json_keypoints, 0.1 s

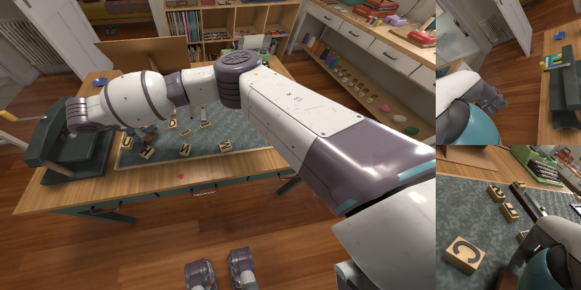R 678 203 35, -1 0 -100, 57 -82 0, 27, tips 21 24 153, 22 89 155, 8 54 87. L 370 563 395, 0 0 -100, -88 -48 0, 119, tips 22 14 152, 30 -130 154, 6 -130 154. Base. Camera 220 -16 563, 53 -12 -84, -23 -97 0
{"right": {"points": [678.6, 203.1, 155.3, 664.5, 222.2, 35.4, 691.2, 183.6, 35.3], "thumb": [21.5, 24.3, 153.2], "index": [22.3, 89.4, 154.9], "middle": [8.4, 53.8, 86.8]}, "left": {"points": [369.8, 562.5, 515.1, 308.7, 529.8, 395.0, 430.7, 596.4, 395.2], "thumb": [21.5, 13.6, 151.9], "index": [29.9, -129.6, 153.6], "middle": [5.8, -130.2, 154.5]}, "base": [0.0, 0.0, 0.000]}

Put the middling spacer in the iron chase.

{"right": {"points": [678.5, 203.1, 171.5, 668.8, 215.9, 51.5, 686.9, 189.8, 51.4], "thumb": [22.4, 37.8, 151.3], "index": [23.8, 76.2, 152.8], "middle": [8.4, 53.8, 84.2]}, "left": {"points": [369.4, 562.3, 515.4, 308.4, 529.6, 395.2, 430.4, 596.2, 395.5]}, "base": [0.1, -0.1, 0.000]}
